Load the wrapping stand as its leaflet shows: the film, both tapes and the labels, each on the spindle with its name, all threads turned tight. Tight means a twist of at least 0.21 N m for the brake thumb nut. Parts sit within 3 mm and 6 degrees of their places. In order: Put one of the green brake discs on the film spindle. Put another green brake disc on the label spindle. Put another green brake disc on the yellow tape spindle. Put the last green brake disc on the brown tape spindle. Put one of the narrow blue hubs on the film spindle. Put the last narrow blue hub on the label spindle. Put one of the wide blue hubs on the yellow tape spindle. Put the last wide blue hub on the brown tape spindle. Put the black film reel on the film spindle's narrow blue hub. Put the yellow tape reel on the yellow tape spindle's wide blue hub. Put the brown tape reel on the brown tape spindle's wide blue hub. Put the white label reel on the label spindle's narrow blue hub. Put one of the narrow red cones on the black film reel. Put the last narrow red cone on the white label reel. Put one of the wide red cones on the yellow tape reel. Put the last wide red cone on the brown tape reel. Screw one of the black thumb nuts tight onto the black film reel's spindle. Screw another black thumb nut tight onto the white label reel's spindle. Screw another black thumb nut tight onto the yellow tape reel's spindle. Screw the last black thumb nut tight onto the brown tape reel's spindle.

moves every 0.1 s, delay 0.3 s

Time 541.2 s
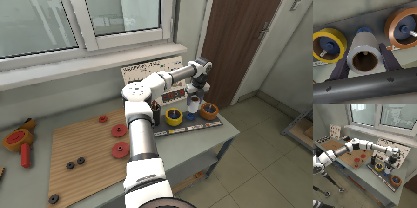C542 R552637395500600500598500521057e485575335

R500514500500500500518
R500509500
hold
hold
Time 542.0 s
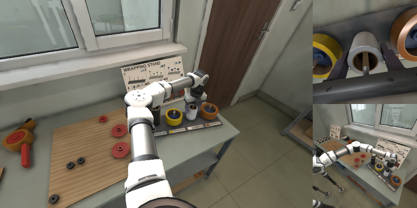C542 R552648395500600500598500521075e485579336

R500487500
R500473500
R500462500
R499460499500500500494
R499462499
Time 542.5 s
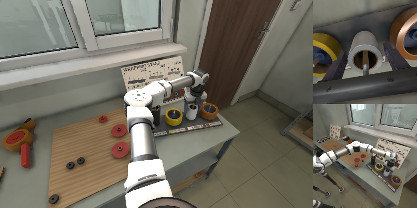C542 R552643396500600500598500521075e485577336

R497468497
R490480490
R481492482500500500494
R471502474e460502488
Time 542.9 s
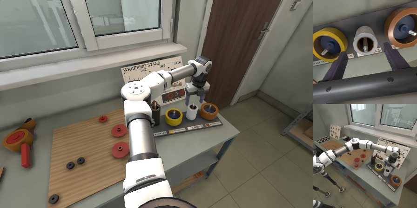C542 R552628395500600500598500522069e484569335

R465507467500500500494
R461511464
R460512463499500500494
R461514463
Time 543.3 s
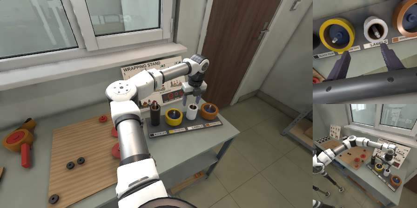C542 R542627386500600501598500522057e470568330

R461515462499500501494
R461515462
R460515463499500500497
R460515463499500500500
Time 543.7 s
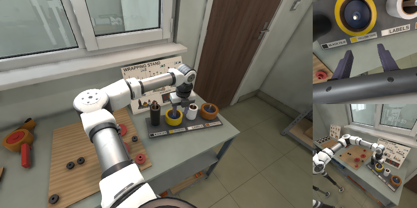C542 R526632371500600500598500522045e451570320

R460515463
R461515463
R461515463
R461515463
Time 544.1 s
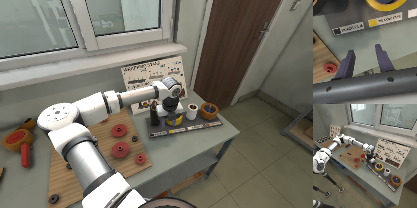C542 R511638355500600500598500521042e435571306

R461515463
R461514463
R463513465500500501500
R469511471
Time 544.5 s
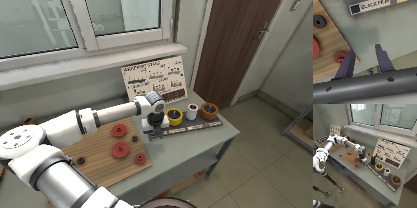C542 R495644340501600500598499521042e423573287

R477508479
R487504488
hold
hold
